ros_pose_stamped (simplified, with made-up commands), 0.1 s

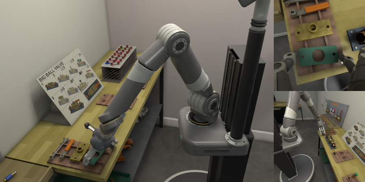R 569 129 33, 36 -23 -90, -51 -86 1, 115, tips 0 -73 176, 30 117 164, 0 66 178, -30 116 164. Base. Camera 306 1044 932, 5 -85 -52, -100 -3 -4
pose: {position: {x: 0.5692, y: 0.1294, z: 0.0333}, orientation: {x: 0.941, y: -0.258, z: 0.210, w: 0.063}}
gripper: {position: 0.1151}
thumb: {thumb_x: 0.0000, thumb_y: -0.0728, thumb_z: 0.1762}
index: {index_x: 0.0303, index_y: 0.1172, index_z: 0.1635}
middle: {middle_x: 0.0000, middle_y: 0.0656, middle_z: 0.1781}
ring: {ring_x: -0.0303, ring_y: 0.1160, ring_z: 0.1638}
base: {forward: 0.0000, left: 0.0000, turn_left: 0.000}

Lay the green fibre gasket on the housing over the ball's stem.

pose: {position: {x: 0.5683, y: 0.1275, z: 0.0620}, orientation: {x: 0.941, y: -0.258, z: 0.210, w: 0.063}}
gripper: {position: 0.1001}
thumb: {thumb_x: 0.0000, thumb_y: -0.0688, thumb_z: 0.1762}
index: {index_x: 0.0303, index_y: 0.1141, index_z: 0.1658}
middle: {middle_x: 0.0000, middle_y: 0.0612, middle_z: 0.1781}
ring: {ring_x: -0.0303, ring_y: 0.1082, ring_z: 0.1693}
